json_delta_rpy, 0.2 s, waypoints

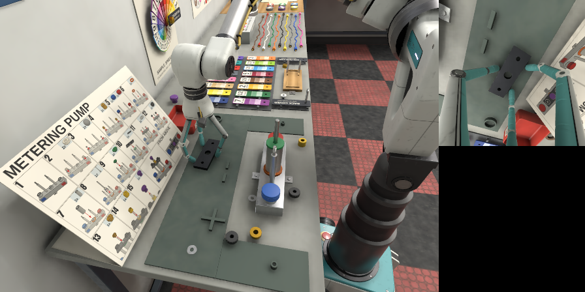R 525 68 11, 0 0 -100, 100 5 0, 71, tips 0 -40 199, 37 21 199, -37 21 199. Base. Camera 236 583 550, 31 -68 -66, -93 -36 -7

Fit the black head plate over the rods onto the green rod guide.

{"arm": {"position": {"x": -0.7, "y": -0.3, "z": -1.8}, "rotation": {"roll": -0.2, "pitch": 0.3, "yaw": -0.4}, "grip": 0.29, "thumb": {"thumb_x": 0.0, "thumb_y": 9.4, "thumb_z": -0.8}, "index": {"index_x": -13.3, "index_y": -7.7, "index_z": -1.0}, "middle": {"middle_x": 12.4, "middle_y": -7.0, "middle_z": -1.1}}, "base": {"forward": -0.1, "left": 0.1, "turn_left": 0.0}}
